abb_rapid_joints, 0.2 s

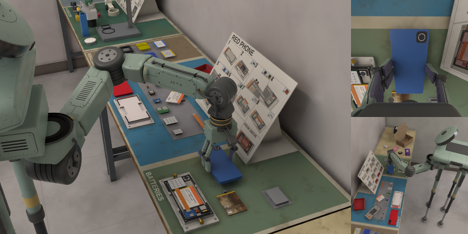R joints -66 106 88 107 -106 -87 -142, 693 86 37, 0 0 -100, 98 18 0, 75. Torso joints 591. Base. Camera 396 -901 889, 14 82 -56, 98 -18 -3
MoveAbsJ [-65.6,106.1,87.8,107.4,-105.8,-87.2,-142.0], vmax, fine, tool0;
g_MoveTo 74.9;
Set_torso [591.0];
Set_base [0.0,0.0,0.0];

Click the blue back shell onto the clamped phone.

MoveAbsJ [-66.5,108.6,85.1,111.1,-108.9,-87.8,-145.2], vmax, fine, tool0;
g_MoveTo 66.3;
